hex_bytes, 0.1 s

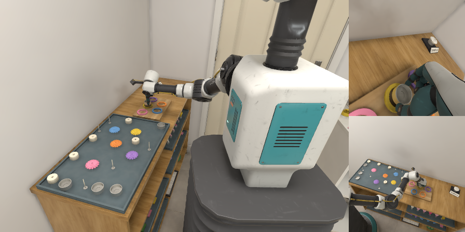R -148 592 1148, -1 100 2, -21 -2 98, 25, tips 15 19 125, 15 75 125, 6 44 70, -10 41 63, -21 39 57. Base. Camera 650, 2 52 85, 100 -4 0

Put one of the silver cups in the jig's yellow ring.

7FF7F7843800800800E59800800800800800800800800800800800800800800800800800800
